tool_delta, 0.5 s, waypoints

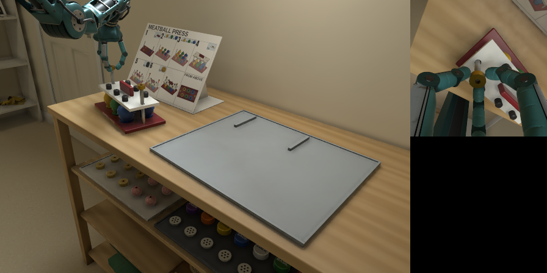R -333 315 1125, 1 100 0, 81 -1 -58, 26, tips 0 -23 152, 18 10 152, -18 11 152. Base. Camera 468, 2 47 88, 100 -3 0

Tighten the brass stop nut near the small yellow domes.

R499499499502500408493t500505500i498499500m503499500 B500500500
